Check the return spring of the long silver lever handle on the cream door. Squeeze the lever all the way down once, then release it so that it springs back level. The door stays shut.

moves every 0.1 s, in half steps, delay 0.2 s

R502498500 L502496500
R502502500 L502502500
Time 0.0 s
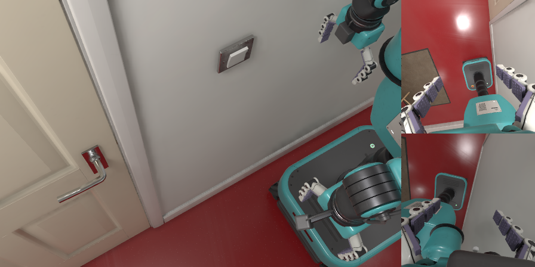C567 R585722390500600500449500586116e683634423 L565721294500600500449500586116e663630325

R502512500e498514500 L502512500e498516500
R502528500e498532500 L502528500e498532500
R504544501e498546500 L502544500e498548500
R504558501e494548499 L502558500e496552499
R502556500e494548499 L504556501e496552499
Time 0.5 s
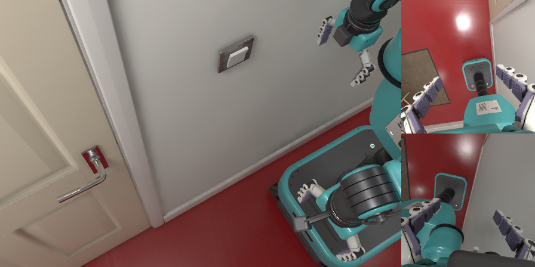C567 R585726390500600500449500586116e683636423 L565724294500600500449500586116e663632325

R502556500e494548499 L504554501e496552499
R502550500e496550499 L504550501e498552500
R504548501e498552500 L502548500e498552500
R502548500e498552500 L502548500e498552500
R502546500e498552500 L502548500e498552500
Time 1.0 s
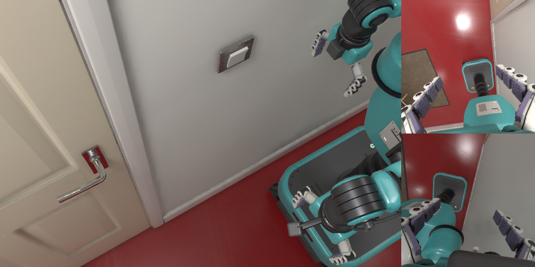C567 R585739390500600500449500586116e682646422 L565737294500600500449500586116e663643325

R502548500e498550500 L502548500e498552500
R502546500e498550500 L502548500e498552500
R502542500e500552500 L502540500e500552500
R502528500e503548503 L502528500e502544500
hold
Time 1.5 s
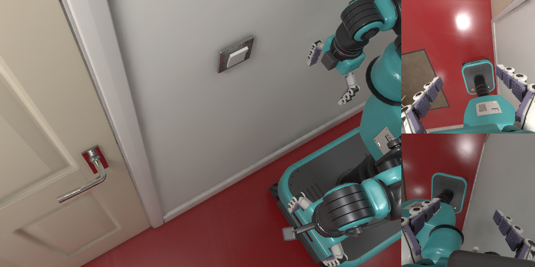C567 R585750390500600500449500586116e682658422 L565748294500600500449500586116e663654325

hold
hold
hold
hold
hold
R485500486504496507494
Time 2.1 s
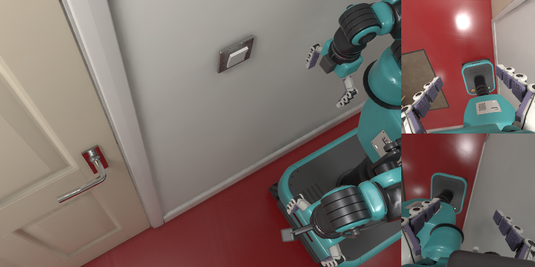C567 R585752390500600500449500586116e683664423 L565751294500600500449500586116e663660325

R464500470511492515483
R438502452517486523500
R420502441519482530480 L502498499
R409502436523480532500
R407502436522480534489
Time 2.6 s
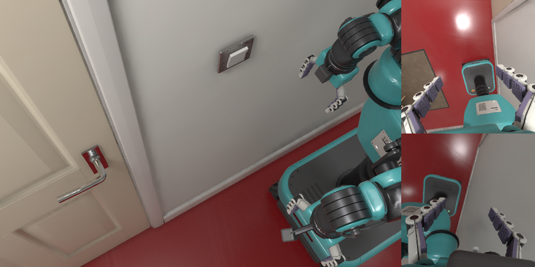C567 R578753385491599507445489583096e677662424 L565751295500600500449500586116e663660325

R404502437522480534500
R404502439522480534489
R401500440522480534500
R401500442522480534490
R400500444524478535500
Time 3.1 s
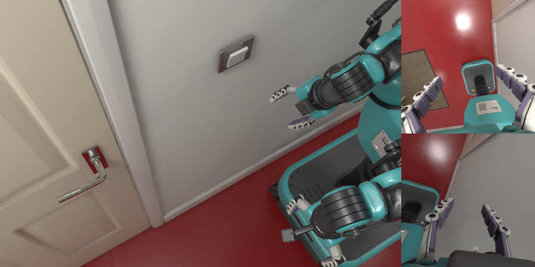C567 R557754371465591521440461570067e657656419 L565751294500600500449500586116e663660325

R400500446524478535500
R400500446524478535500
R400500448522480534500
R399500450522480534500
R397500452524480535500
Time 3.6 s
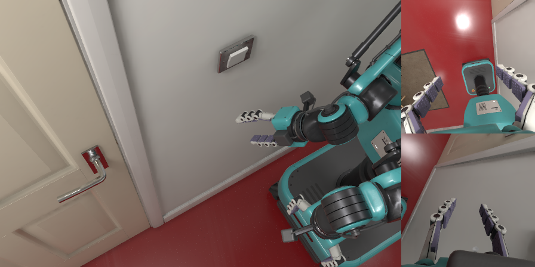C567 R534755359440575529443435551058e639655404 L565751294500600500449500586116e664660325

R397500452524480535500
R397500450524480535500
R397498452525478533500
R397498452525478533500
R396498454525480533500
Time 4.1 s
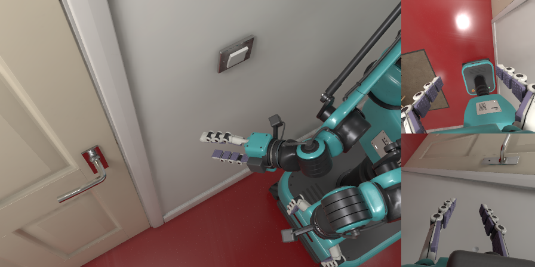C567 R512756348420551530457415530058e622661387 L565751294500600500449500586116e664659325

R396500454524480535500
R397500452522480534500
R397498452522478534500
R399498452524478535500
R399498452524480535500
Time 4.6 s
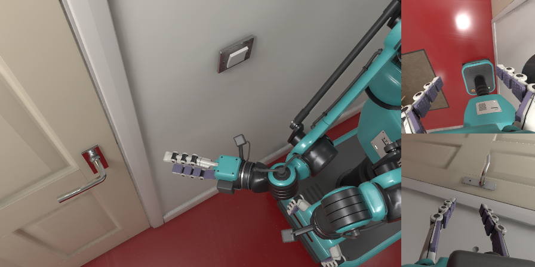C567 R489756336406525523476403508058e606673373 L565751294500600500449500586116e664659325

R399500450524480535500
R401500451525480533500
R412500457521482530500
R428498466517484523500
R455496481511490515500
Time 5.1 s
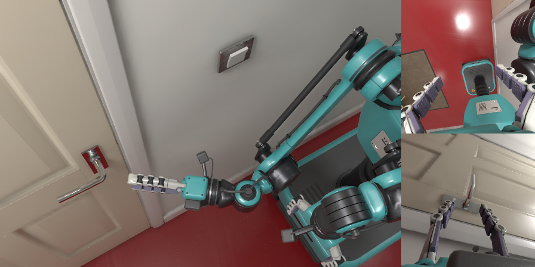C567 R467757325401497511501401488058e591691365 L565751294500600500449500586116e664659325

hold
R496494501
hold
hold
hold
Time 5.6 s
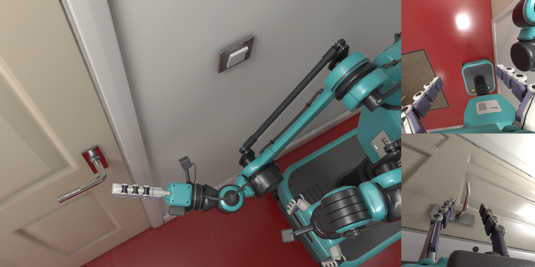C567 R460757321401488505511402482058e584700364 L565751294500600500449500586116e664659325

hold
R501494502
R503492503
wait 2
R502496500
hold
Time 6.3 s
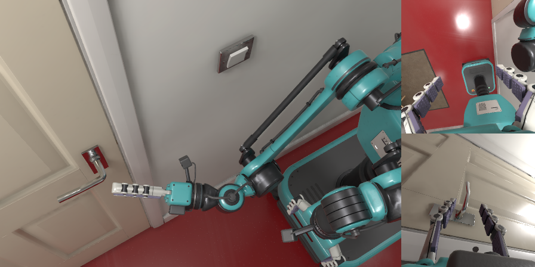C567 R460756321401488505511402482058e584699364 L565751294500600500449500586116e664659325

hold
R473498491500502502500
R442498484500506502500
R418498480500508502500
R414496483500510502500
R414494489498510501500
R415490493498508501500
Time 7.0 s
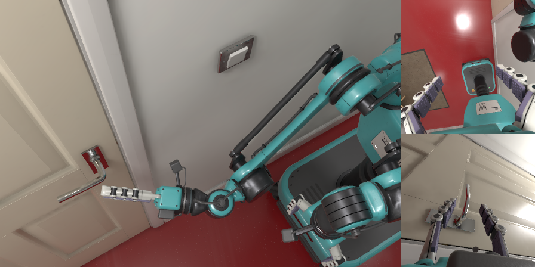C567 R452757319401488507511402482058e581705363 L565751294500600500449500586116e664659325

R422490497
R432490502500502502477
R451490504
R468492504
R485492502
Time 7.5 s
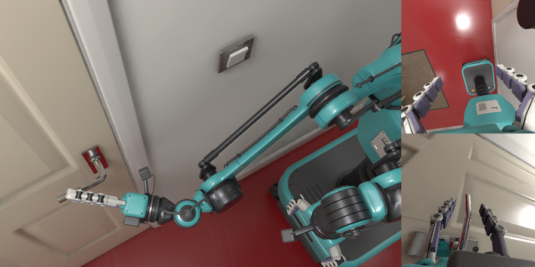C567 R433756317402487513511402482058e575720362 L565751294500600500449500586116e664659325

hold
hold
R502496500500500500465
hold
hold
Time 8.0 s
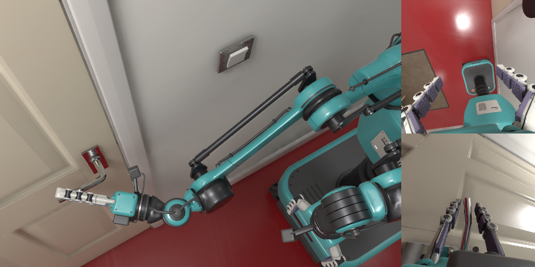C567 R429755318402487513511402483035e574724363 L565751294500600500449500586116e664659325

hold
R504494501500498502500
R501506502506498493500
R501518504513498481500
R502532509518496469500
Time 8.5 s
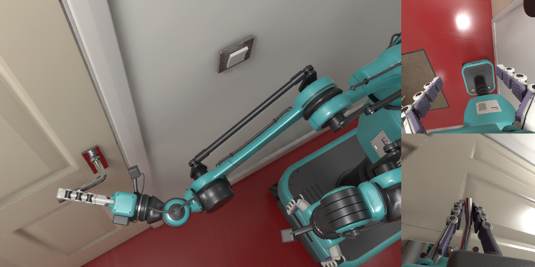C567 R429756318402490514507402481019e574723363 L565751294500600500449500586116e664659325

R501544513519496464500
R504548516520496462500
R506548518520498462500
R509546521520498462500
R511544521520498462500
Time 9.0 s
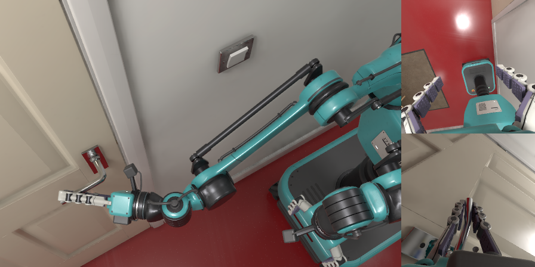C567 R429760318402511514485407466016e575718364 L566751294500600500449500586116e664659325

R515544524520498462500
R517542525518498461500
R518538527517500463500
R518532525514500468500
R513524524507500479500
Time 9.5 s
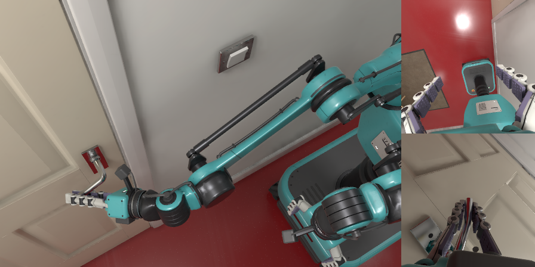C567 R432768320409537518459424450016e576715364 L566751294500600500449500586116e664659325

hold
hold
hold
R496502517488502514517
R488492516479502528500
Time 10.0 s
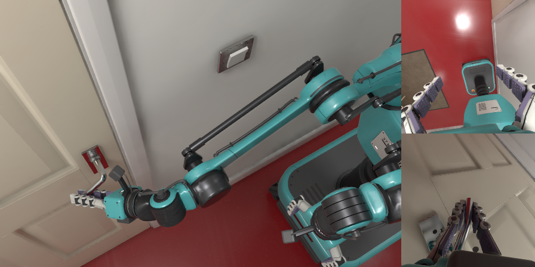C567 R434771321415548521449435443015e575716364 L566751294500600500449500586116e664659325

R480482514471502540500
R477474511470500544523 L499496504
R478470505473500543500
R484468498475500543540
R492468490475502541540
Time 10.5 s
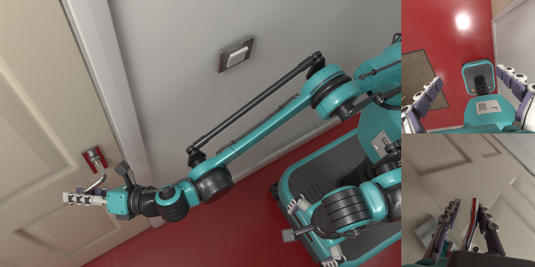C567 R431768322408534516462420453047e576714366 L566751294500600500449500586116e664659325

R503468478476500539540
R528470472482500533532 L502498500
R551474476485500525500
R580482470
R598488461
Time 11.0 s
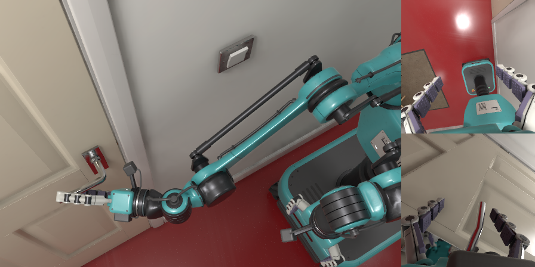C567 R430762319401509513487406469111e575717364 L565751294500600500449500586116e664659325

R605492450500500502500
R601494451
R584494459
R565496469
R542496482
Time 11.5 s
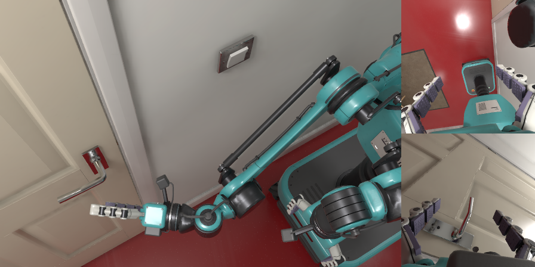C567 R449759310401503512494404472116e583707360 L565751294500600500449500586116e664659325

hold
hold
hold
hold
hold
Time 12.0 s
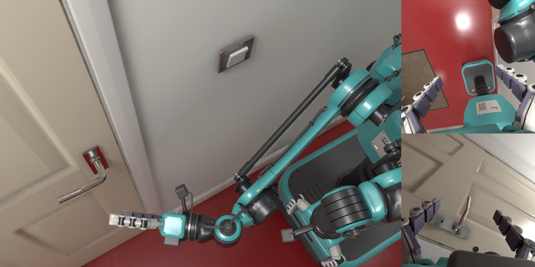C567 R458759306401503513493404472116e587704357 L565751294500600500449500586116e664659325

hold
hold
hold
hold
hold
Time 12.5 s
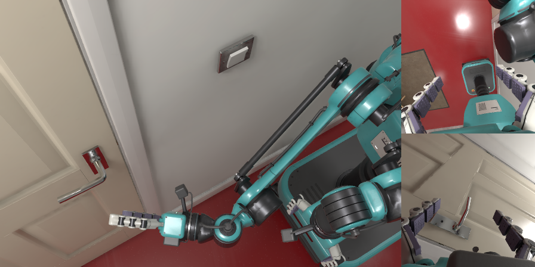C567 R458759306401503513493404472116e587704357 L565751294500600500449500586116e664659325

hold
hold
hold
hold
hold
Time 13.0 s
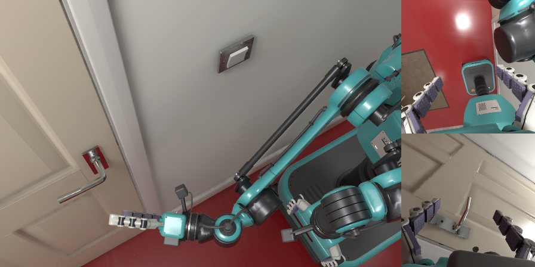C567 R458759306401503513493404472116e587704357 L565751294500600500449500586116e664659325

done
